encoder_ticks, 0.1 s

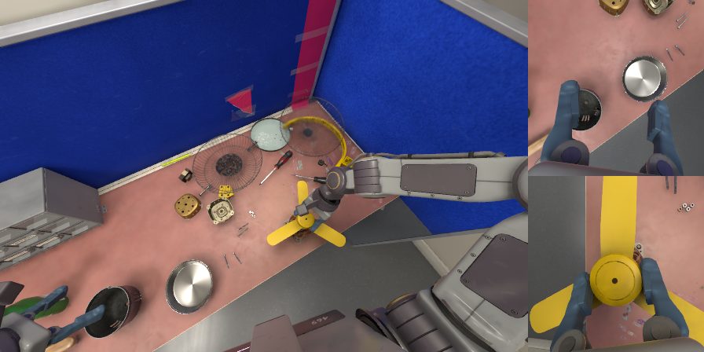R joints 148 29 12 129 9 -35 58, 280 -168 173, -21 40 -89, 89 45 -1, 49. L joints 164 -13 -77 140 -60 -40 107, 241 342 307, 36 -22 -91, -62 -78 -5, 72. Torso joints 444. Base. Head -17 66. Camera 217 -17 714, 39 -12 -91, -29 -96 0
3733,2373,2181,3515,2146,1653,2706,49,3915,1902,1169,3637,1361,1589,3269,72,444,0,0,2048,1858,2797

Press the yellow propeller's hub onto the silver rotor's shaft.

3760,2300,2224,3560,2183,1729,2765,40,3915,1902,1169,3637,1362,1590,3268,72,444,0,0,2048,1858,2797
